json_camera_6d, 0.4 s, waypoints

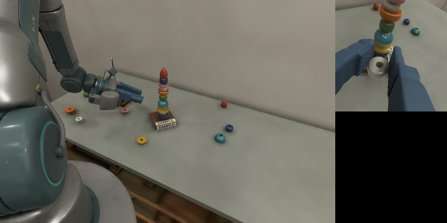R -114 -53 775, 89 26 37, 15 60 -79, 26. Base. Camera 1352, 4 -80 -60
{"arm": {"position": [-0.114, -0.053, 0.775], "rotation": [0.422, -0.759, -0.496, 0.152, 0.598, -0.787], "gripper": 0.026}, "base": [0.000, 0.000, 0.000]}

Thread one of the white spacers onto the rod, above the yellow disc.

{"arm": {"position": [-0.165, -0.136, 0.803], "rotation": [0.422, -0.760, -0.495, 0.158, 0.599, -0.785], "gripper": 0.000}, "base": [0.000, -0.001, 0.000]}
